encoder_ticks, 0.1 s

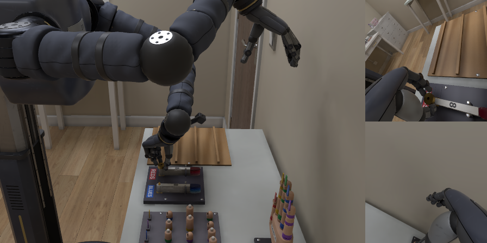R joints 93 22 -70 90 -122 95 -119, 608 -51 425, 0 0 -100, 100 0 0, 96, tips 15 -12 123, 21 106 124, 4 106 125, -13 107 122, -28 104 102. L joints 67 5 -107 89 90 -100 -138, 325 33 49, 1 0 -100, 67 -74 0, 25, tips 16 -27 124, 24 -67 125, 6 -66 125, -10 -43 56, -22 -42 51. Torso joints 771. Camera 449 -951 699, -5 89 -45, 100 6 0
3103,2293,1254,3072,663,3132,697,96,15,-12,123,21,106,124,4,106,125,-13,107,122,-28,104,102,2805,2110,829,3064,3073,913,473,25,16,-27,124,24,-67,125,6,-66,125,-10,-43,56,-22,-42,51,771

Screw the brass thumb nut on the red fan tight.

3104,2292,1255,3071,664,3133,696,96,15,-12,123,21,106,124,4,106,125,-13,107,122,-28,104,102,2774,2185,900,3058,3138,989,666,26,15,-26,124,24,-67,125,6,-68,125,-10,-42,60,-22,-41,55,770
